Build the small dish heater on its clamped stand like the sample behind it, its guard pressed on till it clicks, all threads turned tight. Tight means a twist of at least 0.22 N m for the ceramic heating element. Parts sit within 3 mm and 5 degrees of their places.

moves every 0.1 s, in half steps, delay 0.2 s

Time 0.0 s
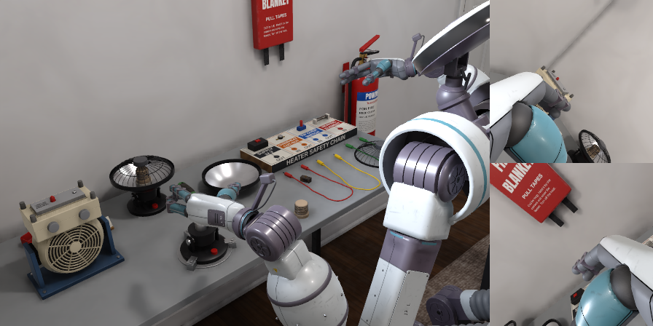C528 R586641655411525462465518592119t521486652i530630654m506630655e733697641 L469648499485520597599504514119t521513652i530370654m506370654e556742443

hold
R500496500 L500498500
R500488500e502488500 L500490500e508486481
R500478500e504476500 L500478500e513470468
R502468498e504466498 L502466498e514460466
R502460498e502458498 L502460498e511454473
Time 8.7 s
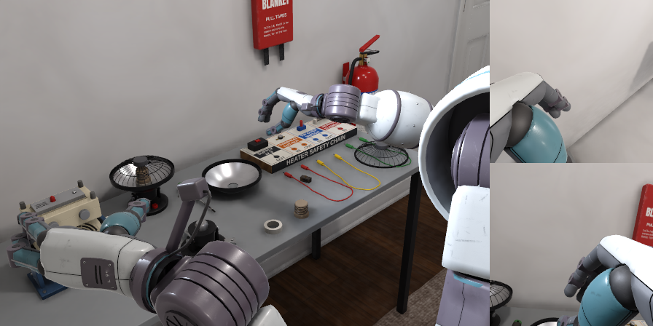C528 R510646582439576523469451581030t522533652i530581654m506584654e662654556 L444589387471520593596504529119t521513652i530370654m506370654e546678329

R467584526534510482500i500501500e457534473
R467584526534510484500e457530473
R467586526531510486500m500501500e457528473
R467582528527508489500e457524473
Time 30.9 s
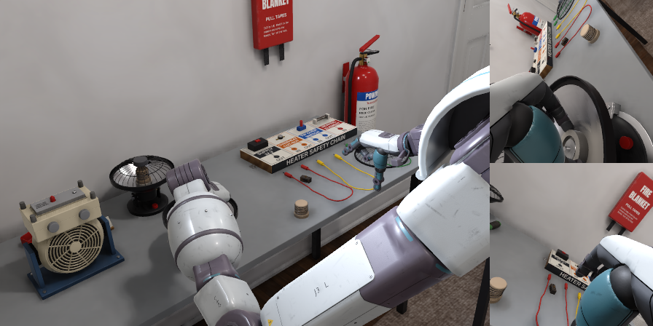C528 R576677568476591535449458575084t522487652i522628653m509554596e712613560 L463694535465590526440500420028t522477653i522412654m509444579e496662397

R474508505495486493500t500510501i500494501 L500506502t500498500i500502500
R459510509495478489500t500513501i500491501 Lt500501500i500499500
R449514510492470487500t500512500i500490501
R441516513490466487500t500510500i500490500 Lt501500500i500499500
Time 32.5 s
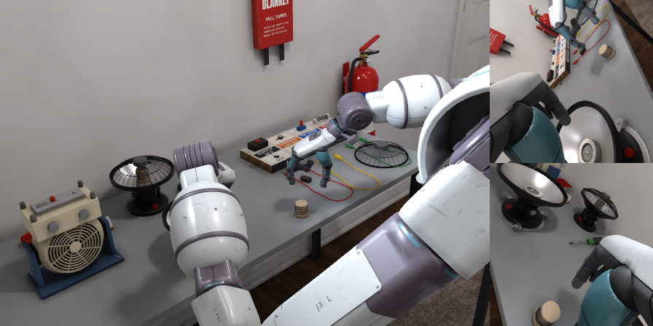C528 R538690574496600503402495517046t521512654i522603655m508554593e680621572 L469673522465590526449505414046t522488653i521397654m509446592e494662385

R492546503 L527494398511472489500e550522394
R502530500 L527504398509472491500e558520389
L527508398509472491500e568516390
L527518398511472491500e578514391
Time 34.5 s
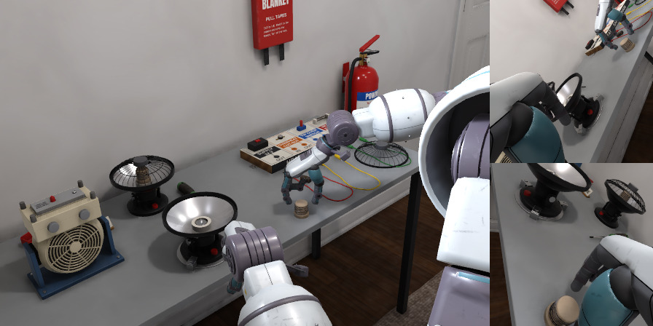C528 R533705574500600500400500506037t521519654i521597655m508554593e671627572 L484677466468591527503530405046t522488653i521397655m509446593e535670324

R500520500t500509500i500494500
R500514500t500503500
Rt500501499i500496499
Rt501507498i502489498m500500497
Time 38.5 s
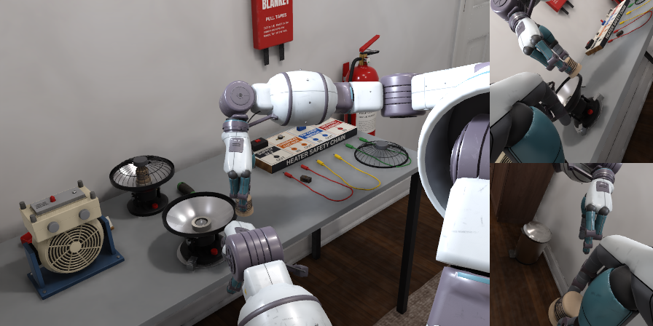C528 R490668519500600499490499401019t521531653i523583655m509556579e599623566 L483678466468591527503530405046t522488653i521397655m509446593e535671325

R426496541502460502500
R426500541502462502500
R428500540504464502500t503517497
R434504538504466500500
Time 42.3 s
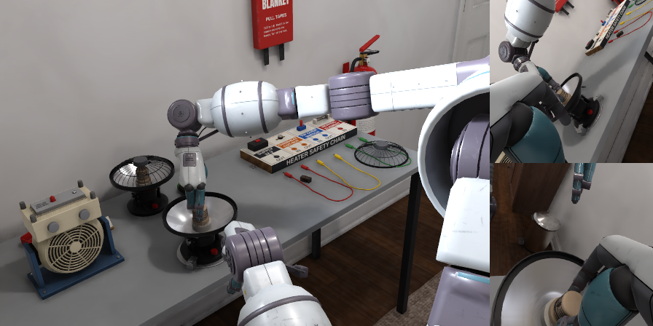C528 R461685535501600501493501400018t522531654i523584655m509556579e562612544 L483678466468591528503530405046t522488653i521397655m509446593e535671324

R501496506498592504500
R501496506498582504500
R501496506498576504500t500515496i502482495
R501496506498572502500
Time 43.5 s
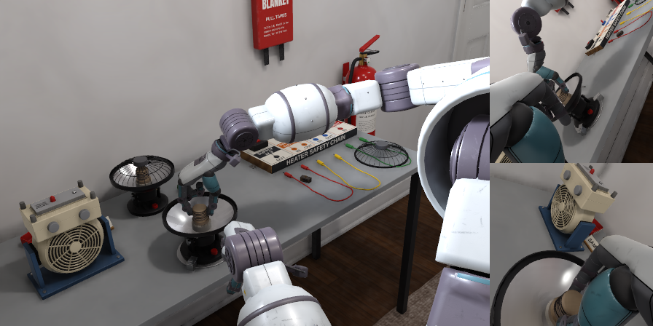C528 R461685536500600499401500514018t523532653i523585655m509556579e597617567 L483678465468591527503530405046t522488653i521397655m509446593e535671324

R505498507502600498500e445526456
R505498507504606498500e429526444
R507498505504608498500e420528433
R507498505504608496500
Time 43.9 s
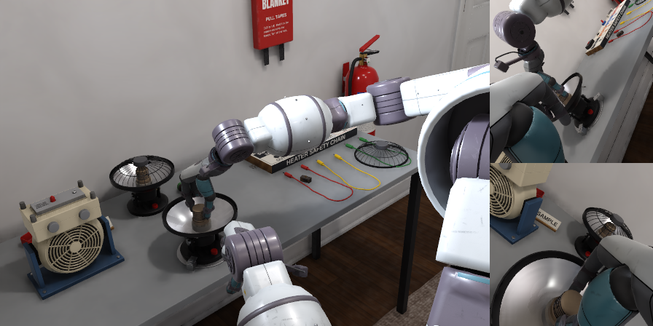C528 R461685536499600498424501565018t524532653i523585655m509556579e591624561 L483677466468591527503530405046t522488653i521397655m509446593e535670325

R506500503504606496500t497515496e412520415
R506498503504588496500
R506494501504548496500
hold
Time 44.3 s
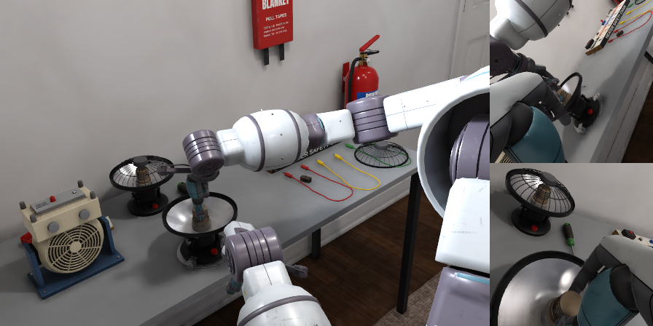C528 R461685536499600499497501600019t524530654i523583654m509556579e575630546 L483678466468591527503530405046t522488653i521397655m509446593e535671325

R508494503502502498500t497518495i502485496
hold
R506494503
hold
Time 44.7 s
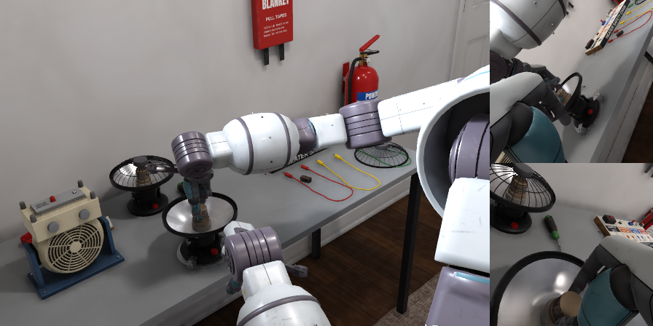C528 R461684536500600500510500600019t524530653i523582654m509556579e570630541 L483678466468591527503530405046t522488653i521397655m509446593e535671325

Rt498510498i501492498
R504496502500498500500t500501500i500499500
R504496502500490500500t500499500i500501500
R502498500500476500500
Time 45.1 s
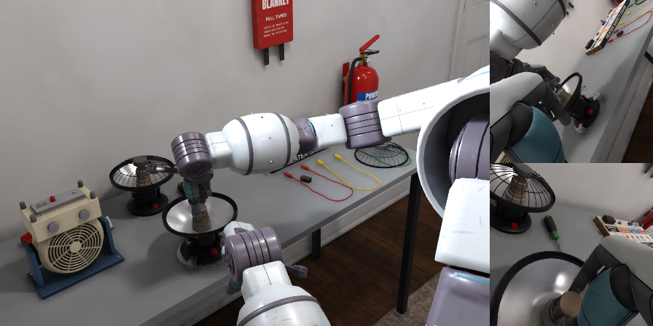C528 R461684536500600500510500599020t524529653i523582654m509556579e570630541 L483678466468591527503530405046t522488653i521397655m509446593e535671324

R500500500502454500500t499500500i500501500
R496500500502426500500t499500500i500501500e553482560
R496500500500404500500t500496500i500504500
R498498500498394500500t499497500i499506500m500499506e581470577
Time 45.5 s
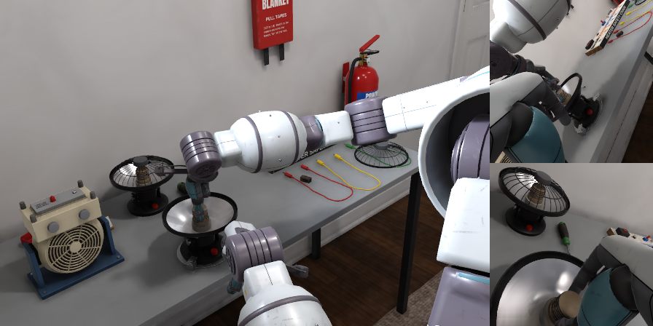C528 R462684536500600501493499600023t524527654i523584655m509556579e574630544 L484678466468591527503530405046t522488653i521397655m509446593e535671324

R500498498498390500500t498498500i499506500m500500507
R500496500498390502500i499503500m500500507e574464564
R500500500498396502500m500500507
R498496502498408504500m500499506e541454544
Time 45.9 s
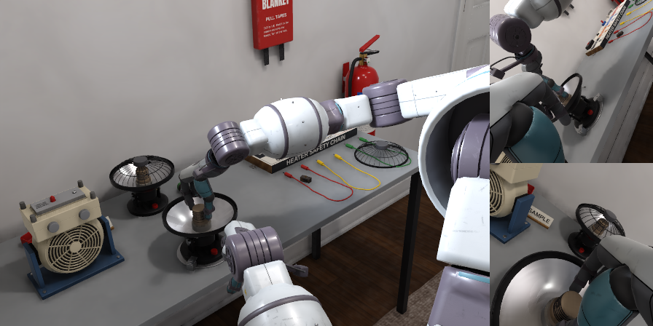C528 R461684535501600501423500564028t523525654i522591655m509555585e588624559 L484677466468591528503530405046t522488653i521397655m509446593e535670324

R500498500498418502500m500499505e522450532
R500496502498424502500
R498498502496430500500m500500502
R498498502496434500500
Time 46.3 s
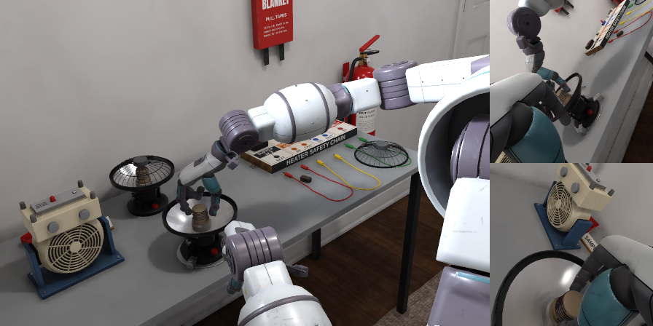C528 R461685535500600502400500506028t522525654i522591655m509554591e596615567 L484677466468591527503530405046t522488653i521397655m509446593e535671324

R496496502498436502500
R498498502498436502500
R498500500500434500500
R498500500500432500500e454510471
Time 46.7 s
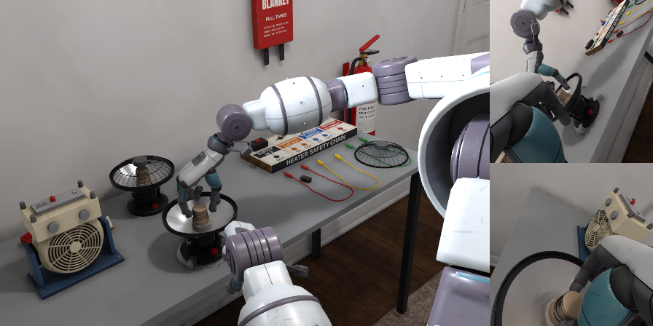C528 R461684535499600501408499460028t522525654i522591655m509554593e595612568 L484678466468591527503530405046t522488653i521397655m509446593e535671324

R498500500500428498500e440496465
R498502500500422498500
R498502500500414498500e411490442
R500502498500406498500
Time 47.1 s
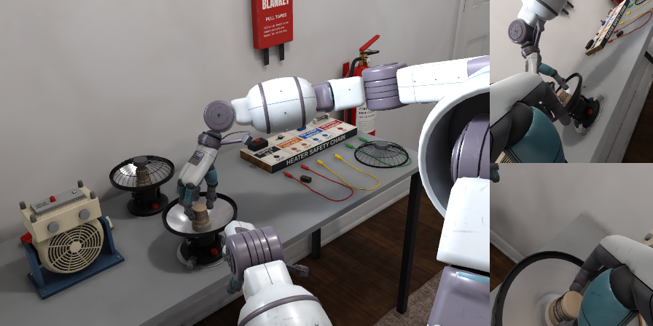C528 R461684536499600500439500421028t522525654i522591655m509554593e587614563 L484677466468591527503530405046t522488653i521397655m509446593e535671325

R498498500502400500500
R498500496502402498500
R500502496504410498500
R502500496504424498500
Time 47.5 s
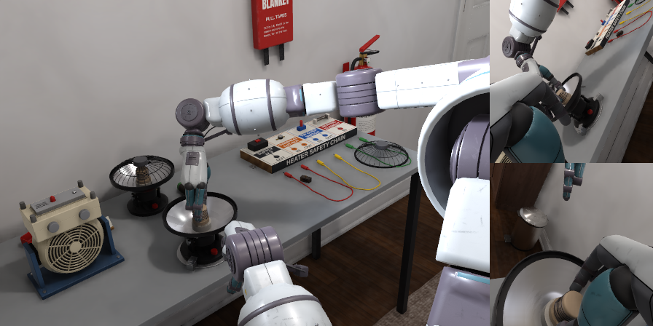C528 R461685536498600499492499400028t522525654i522591655m509554593e568612549 L484678466468591527503530405046t522488653i521397655m509446593e535671325

R502498500504456498500
R502496500504484496500
hold
hold
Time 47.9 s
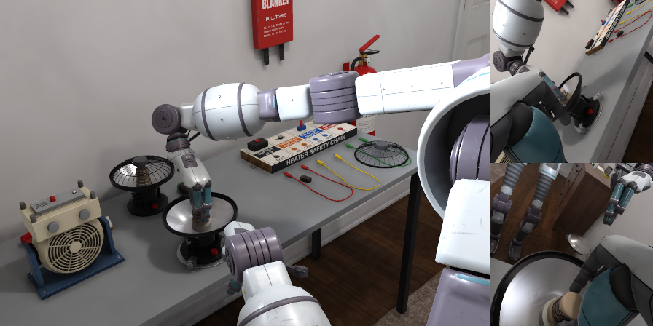C528 R461685535499600498542499409028t522525654i522591655m509554593e549607529 L483678465468591527503530405046t522488653i521397655m509446593e535671325

R498500502t499504500i500497500
R498500500504500500500t499506500i500495500
R498498500504504500500t500506500
R500498502502508500500t500506500i501495500
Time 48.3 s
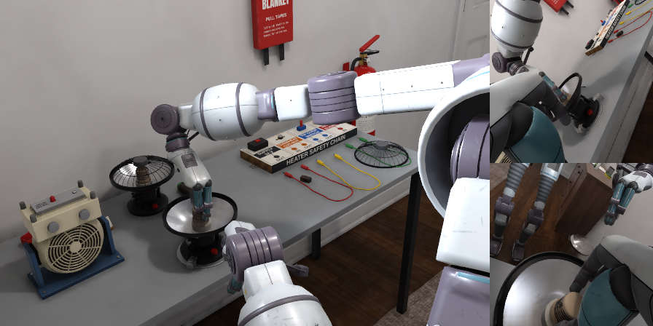C528 R462685536500600499542499409027t522525654i522591655m509554593e548606527 L484678466468591527503530405046t522488653i521397655m509446593e535671325

R502498502500522500500t500500499i501495500e524502536
R502500502500538500500t500505498i500496499m500500499
R500500502500562500500t502512497i501490498m500500497
R500502502498586500500t502519496i502483496m500499496e605532611
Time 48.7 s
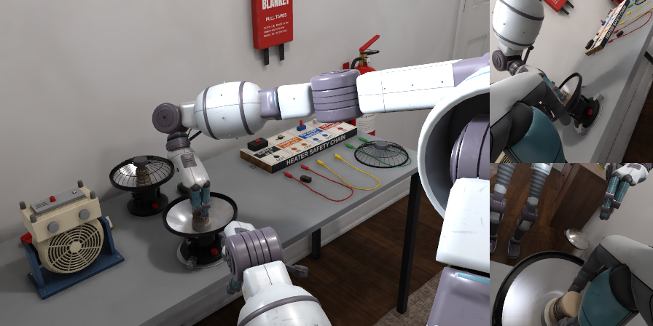C528 R461684536501600502532501405020t521529654i523585655m509554593e550607531 L483677466468591527503530405046t522488653i521397655m509446593e535671324

R500498504496600502500t502519496i502483496m500500496
R500498502496602502500i502482495m500500496e624524603
R498496502496596504500i503481495m500500496e610508582
R498496502498590504500m500500496e592488568
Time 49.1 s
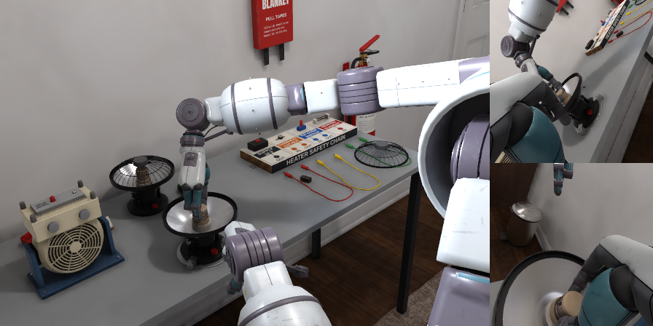C528 R461685536502600502482502402017t521533653i523585655m509554589e569611550 L484678466468591527503530405046t522488653i521397655m509446593e535671324

R498498502498582504500m500500496
R500498502496572502500e555474542
R498496502496564502500m500500496
R498496502498560502500e527460527
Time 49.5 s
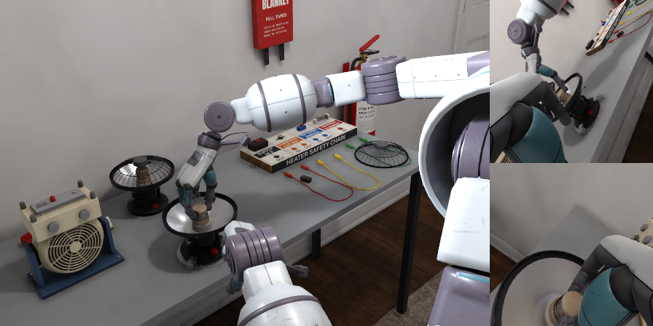C528 R461685535502600501423502436017t522532653i523585655m509554584e587610564 L484677465468591528503530405046t522488653i521397655m509446593e535670324

R498496502500558504500e517454522
R498498502500556502500m500501498
R500498502500556502500
R500498502500558500500
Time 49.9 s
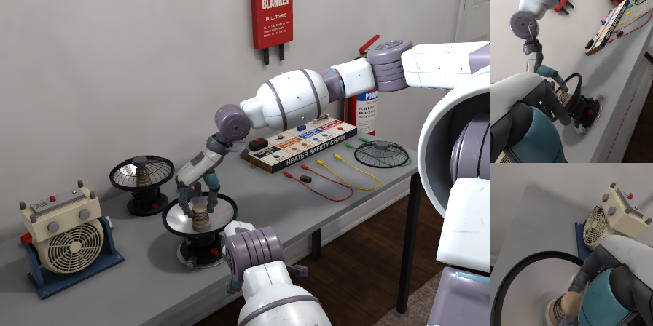C528 R461685535502600500405501469017t522532653i523584655m509554580e592603570 L484678466468591527503530405046t522488653i521397655m509446593e535671324

R500498502500562500500
R500498502500570500500e491516491
R500498502500576502500
R500500502502586500500e465526474
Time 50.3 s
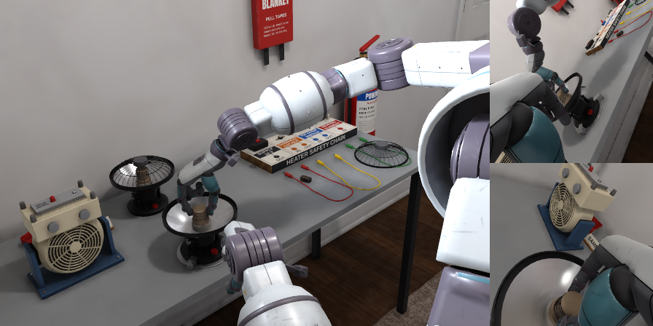C528 R461685535501600499401501516017t522532653i523585655m509555579e593602570 L483678466468591527503530405046t522488653i521397655m509446593e535671324

R500500502502598500500
R500500502502606500500e432528447
R500500502502610498500
R500502504502610498500e415526427
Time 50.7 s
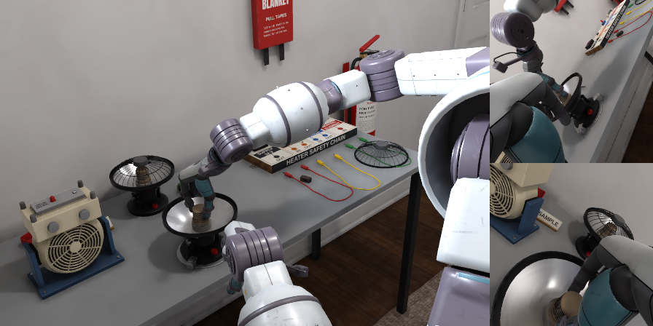C528 R461685536500600498430501572018t523532653i524584655m509555579e587607565 L484678465468591527503530405046t522488653i521397655m509446593e535671324

R502502502502604498500
R502502502502568498500
R502502502502530498500
R502500502502506498500
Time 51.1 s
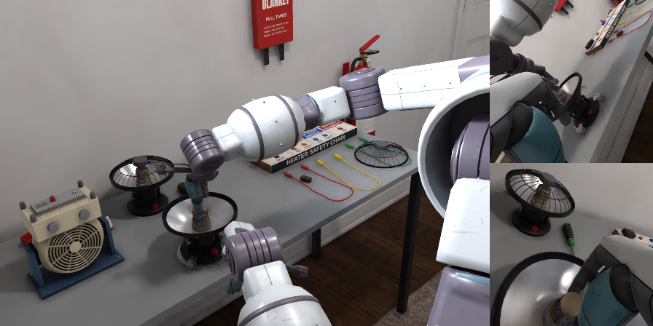C528 R461684536498600498497502600018t522531653i523583655m509555579e571614552 L483678465468591527503530405046t522488653i521397655m509446593e535671325

hold
R500500500500500500500
hold
hold
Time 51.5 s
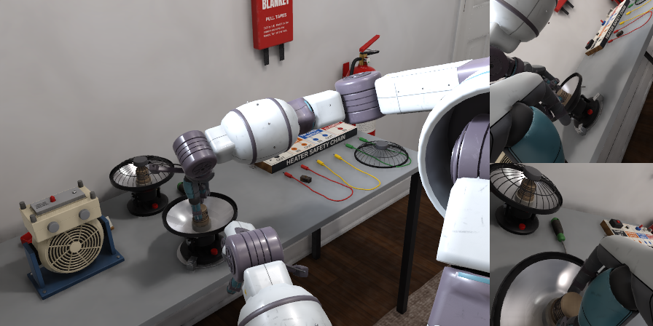C528 R461684536499600499504501600018t522531653i523583655m509555579e568615548 L483678466468591527503530405046t522488653i521397655m509446593e535671324

R502500502
R500500500500500500500
hold
hold
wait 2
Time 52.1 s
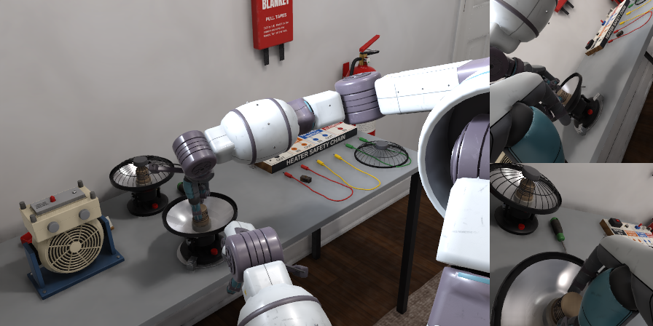C528 R461684536498600499505501600018t521531653i523583655m509555579e568615548 L483678466468591527503530405046t522488653i521397655m509446593e535671324

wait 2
Rt503520495i502484495
hold
Rt502512498i501490498
R502500502502496498500t500502500i500498500
R502500502502486498500t500499500i500500501
R502500502502474500500i500501500
R502502502500456500500t499499500
